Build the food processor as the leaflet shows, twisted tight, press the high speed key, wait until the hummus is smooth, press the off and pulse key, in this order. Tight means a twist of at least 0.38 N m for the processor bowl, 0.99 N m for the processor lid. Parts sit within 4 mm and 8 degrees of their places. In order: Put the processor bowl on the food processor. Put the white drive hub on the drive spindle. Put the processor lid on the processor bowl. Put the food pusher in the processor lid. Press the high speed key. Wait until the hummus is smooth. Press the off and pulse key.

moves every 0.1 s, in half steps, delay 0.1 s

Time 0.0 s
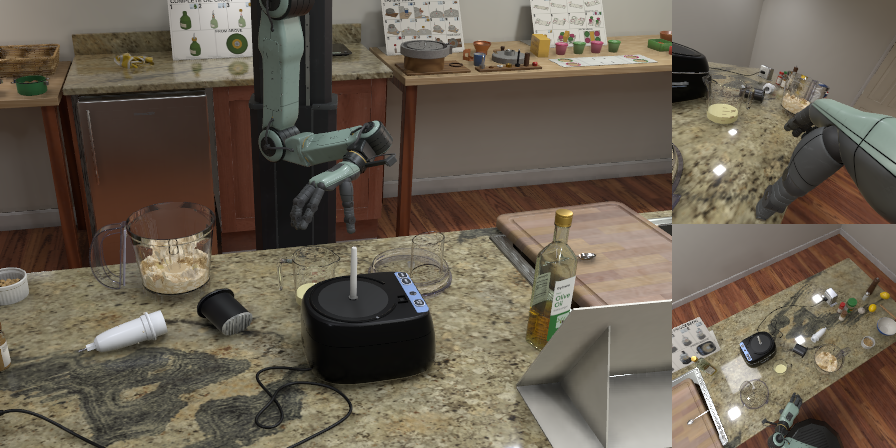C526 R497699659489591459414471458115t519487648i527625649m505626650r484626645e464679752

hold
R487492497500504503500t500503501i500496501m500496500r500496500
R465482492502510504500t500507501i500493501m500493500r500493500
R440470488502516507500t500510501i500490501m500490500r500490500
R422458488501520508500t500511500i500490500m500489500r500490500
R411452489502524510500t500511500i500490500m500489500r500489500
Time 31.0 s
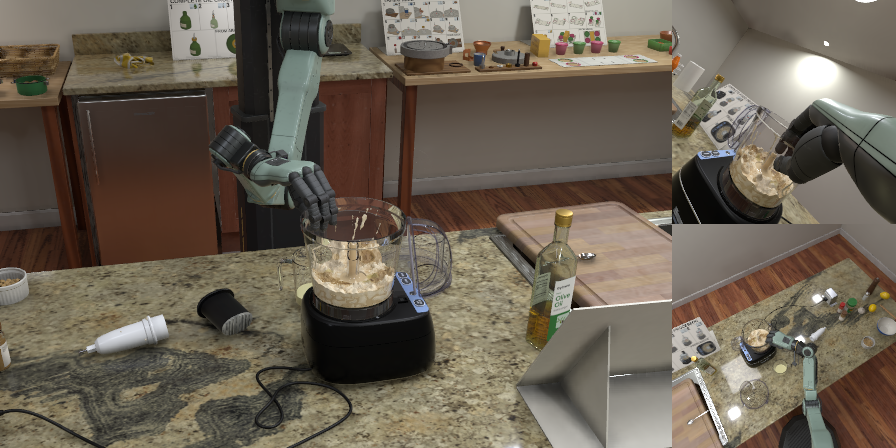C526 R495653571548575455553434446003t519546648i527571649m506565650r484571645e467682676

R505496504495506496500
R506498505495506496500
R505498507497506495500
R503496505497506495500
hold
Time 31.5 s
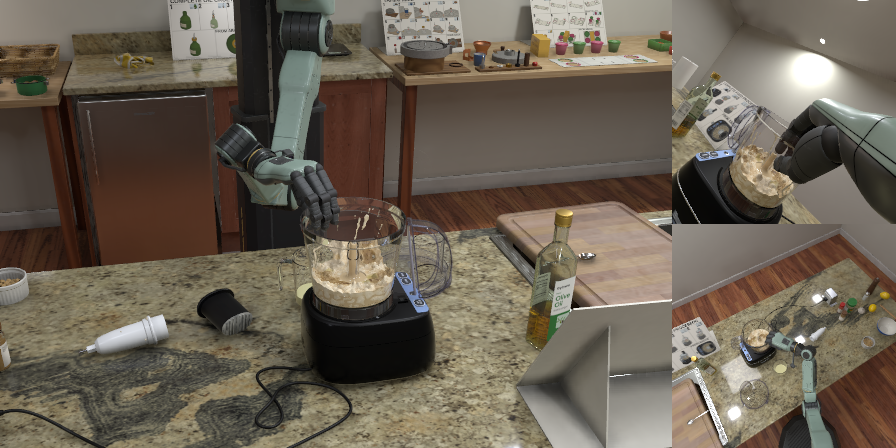C526 R496653572546575453549434444003t519546648i527571649m506565650r484571645e468684678

hold
hold
R497482500497496497500
R494470498497490497500
R488476493495484496500
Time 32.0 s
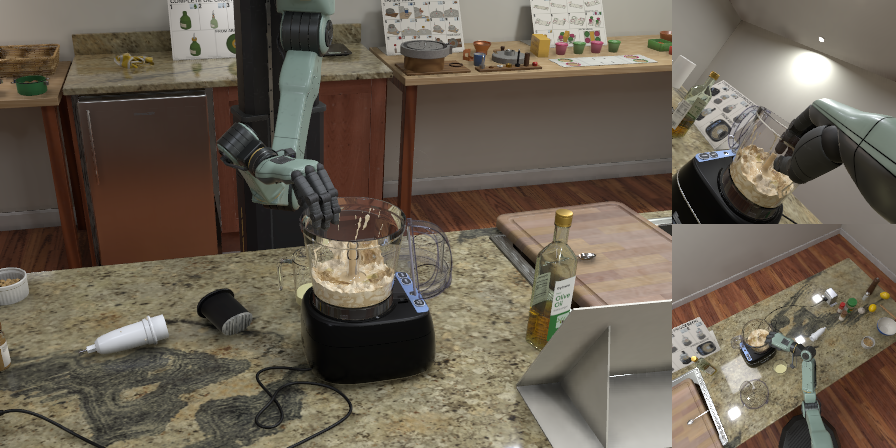C526 R496653572546575453550434443003t519546648i527571649m506565650r484571645e468683678

R482486490495478493500
R480492489495476493500
R480494486495476496500
R484494485495476496500
R484494485495476496500
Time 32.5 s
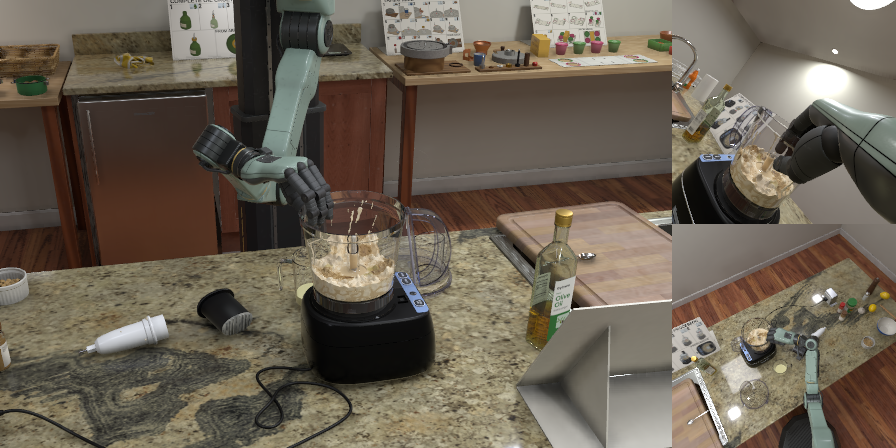C526 R493650569555575463560434454002t520546648i527571649m506564649r484570644e462675668

R484494485495476496500
R485494483497476495500
R488494483498476496500
R488494483498476496500
R488496483497476495500
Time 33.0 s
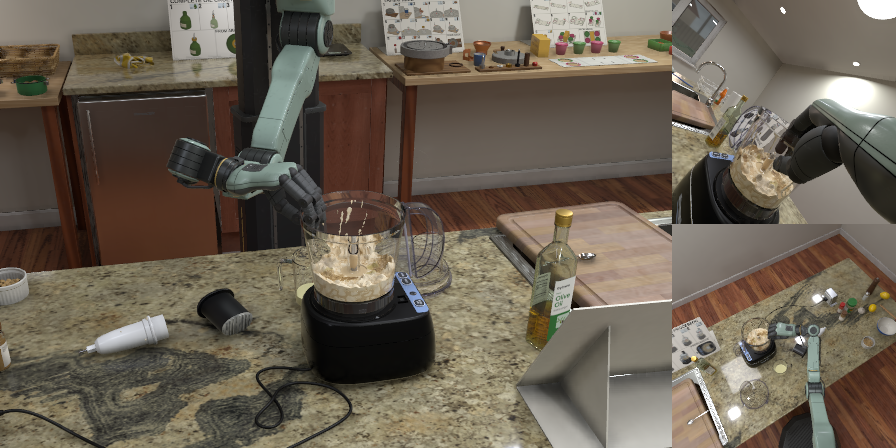C526 R490650564562575477569434470003t520546648i527571649m506564649r484570644e457662657

R490498481495478496500
R493502484497482497500
R495504491498486496500
hold
hold
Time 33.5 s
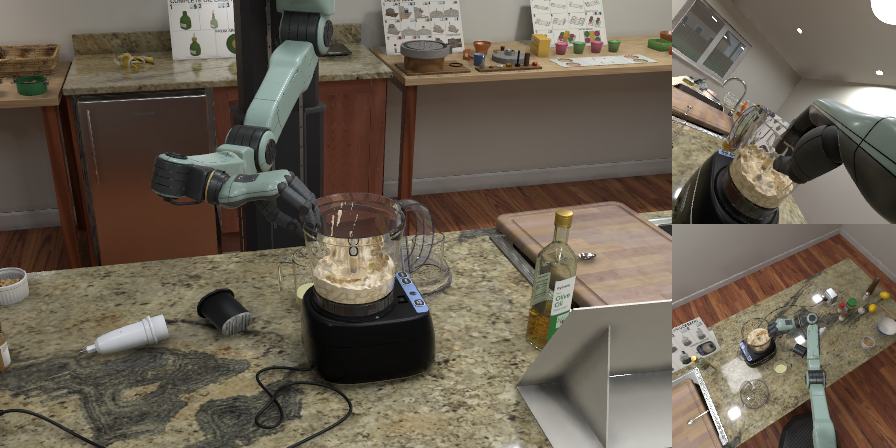C526 R488652560566574489573433485003t520546648i527571649m506564650r484570644e454644646

R499494502
hold
hold
hold
hold
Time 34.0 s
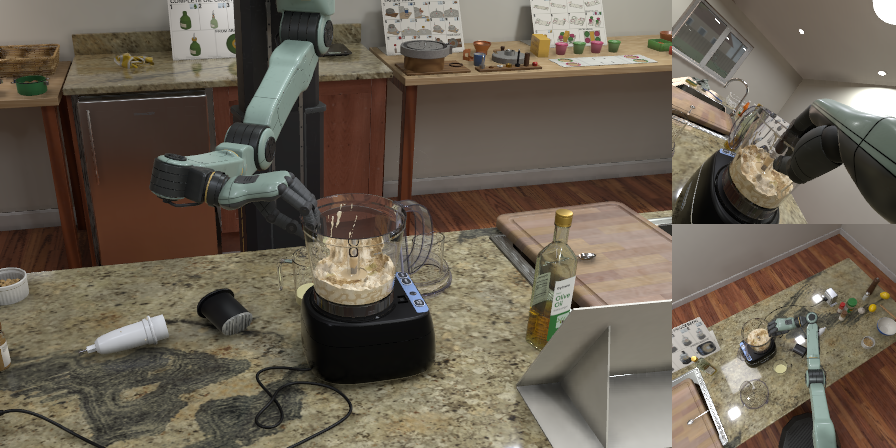C526 R488652560565575489573434485003t520546648i527571649m506564650r484570644e454644646

hold
hold
hold
R499494502498500496500
R502494501498498496500
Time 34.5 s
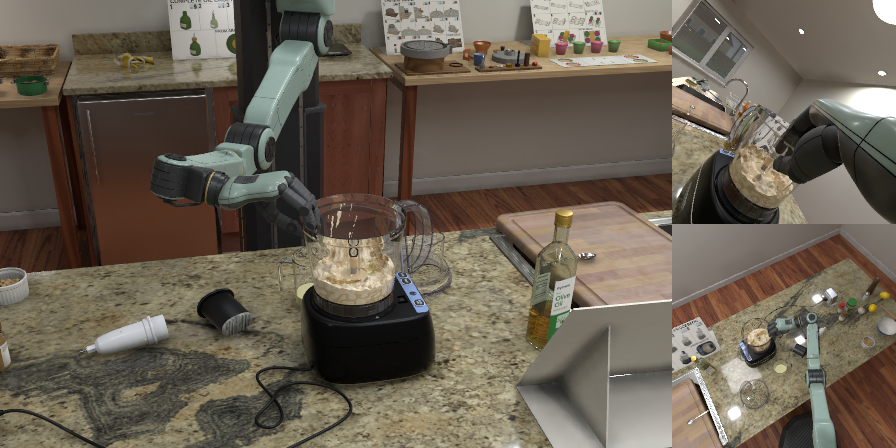C526 R488652560565575489573434485003t520546648i527571649m506564650r484570644e454644646

R502494501498498499500
R500496503
R500498503
R500502503498498496500
R499502502
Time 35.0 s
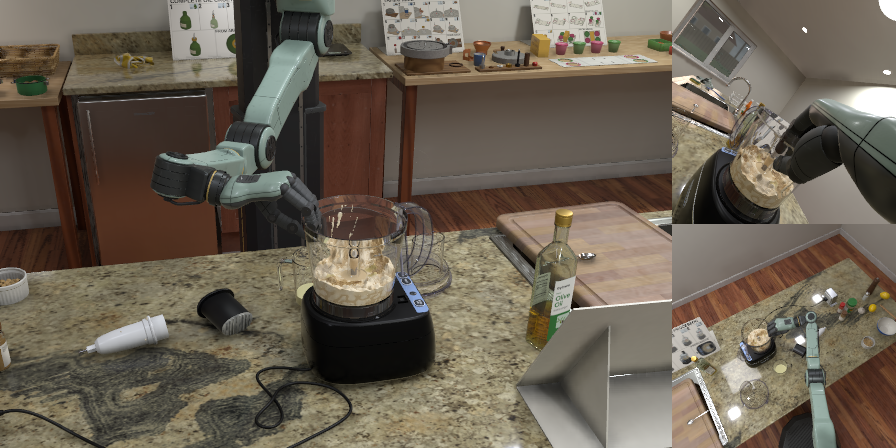C526 R488652560564576490575435486002t520546648i527571649m506564650r484570644e454643645

R499504502
Rt504532485i500491497m500495497r500496498
hold
R500498503
hold
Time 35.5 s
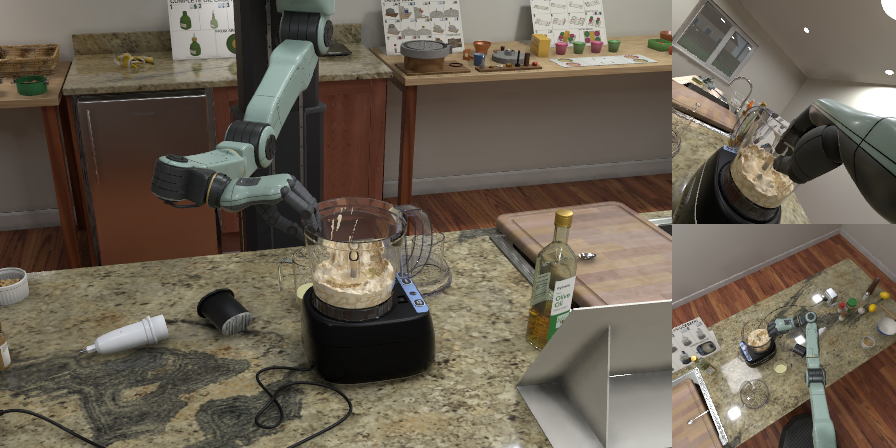C526 R488653560564577490575436487002t520546648i527571649m506565649r484570644e454642645

hold
hold
hold
hold
hold
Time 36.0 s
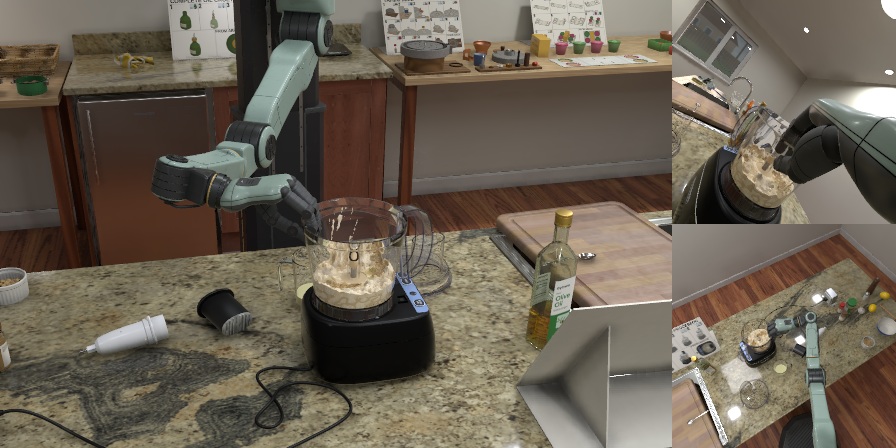C526 R488653560564577490575436487002t520547648i527571649m505565649r484570644e454642645

hold
hold
R500492503
R500490503
R499488502
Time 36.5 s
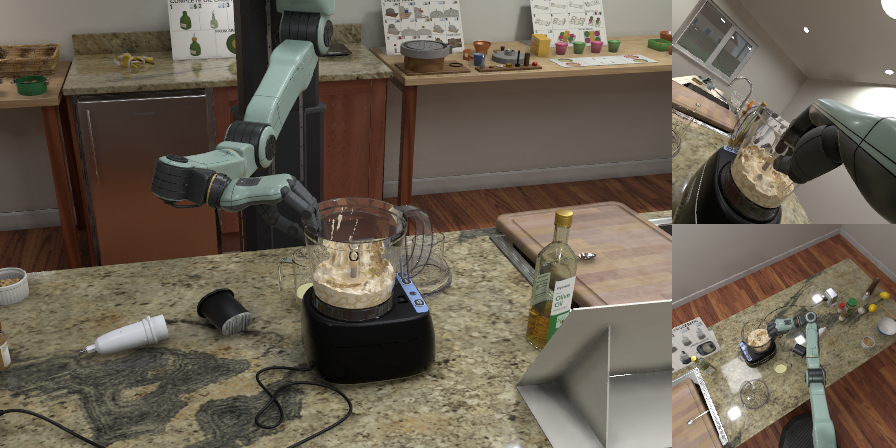C526 R488653560564577491575436487002t520547648i527571649m505565649r484570644e454642645

R496488505498498496500
R496492505
R497498503
R499502502
R500502503
